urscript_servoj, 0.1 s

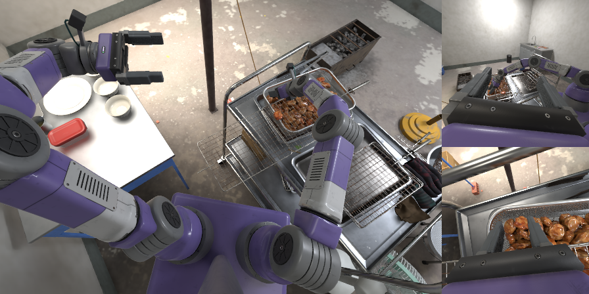R joints 11 75 10 50 0 29 126, 712 -128 99, 45 37 -81, 63 -78 -1, 49. L joints 39 3 7 105 63 96 54, 384 223 554, 27 -96 -7, -96 -26 -12, 94. Torso joints 380. Camera 28 11 928, 39 7 -92, 18 -98 0
servoj([0.1934, 1.3136, 0.1660, 0.8697, -0.0053, 0.5078, 2.1932]) # right
rq_move(121) # right
servoj([0.6824, 0.0606, 0.1222, 1.8310, 1.0930, 1.6741, 0.9467]) # left
rq_move(0) # left
set_torso([0.380])

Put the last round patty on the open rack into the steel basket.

servoj([0.1789, 1.2158, 0.1753, 0.9516, -0.0631, 0.5260, 2.2692]) # right
rq_move(110) # right
